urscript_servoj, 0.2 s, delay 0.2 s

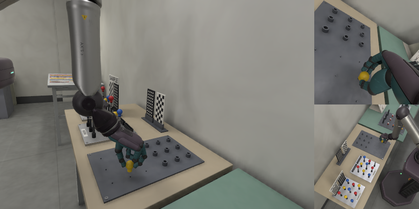R joints 12 64 -9 114 -16 -36 14, 487 -121 879, 0 0 -100, 98 -19 0, 20, tips 15 29 124, 24 63 126, 6 65 125, -9 41 57, -21 41 52. Torso joints 864. Base. Camera 369 -553 1208, 40 87 -27, 91 -40 8
servoj([0.2064, 1.1164, -0.1512, 1.9849, -0.2751, -0.6292, 0.2387])
rq_move(202)
set_thumb([0.015, 0.029, 0.124])
set_index([0.024, 0.063, 0.126])
set_middle([0.006, 0.065, 0.125])
set_ring([-0.009, 0.041, 0.057])
set_little([-0.021, 0.041, 0.052])
set_torso([0.864])
set_base([0.000, 0.000, 0.0000])

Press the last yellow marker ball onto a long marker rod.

servoj([0.0515, 0.9076, -0.1290, 2.1968, -0.2280, -0.6235, 0.1802])
rq_move(242)
set_thumb([0.018, 0.054, 0.115])
set_index([0.022, 0.049, 0.121])
set_middle([0.006, 0.055, 0.121])
set_ring([-0.010, 0.042, 0.056])
set_little([-0.021, 0.042, 0.051])
set_base([0.000, 0.000, -0.0001])
